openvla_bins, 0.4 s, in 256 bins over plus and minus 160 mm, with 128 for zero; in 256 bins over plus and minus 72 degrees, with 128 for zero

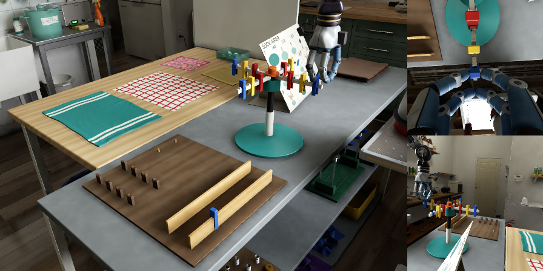R 341 -168 1015, 6 87 49, 69 -39 61, 18, tips 18 -17 145, 18 17 146, -18 8 143, -18 -8 143. Base. Camera 1499, -4 -87 -49

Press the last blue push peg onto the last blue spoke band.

101 118 94 127 115 120 82 128 121 129 128 135 129 128 141 131 128 115 131 128 128 128
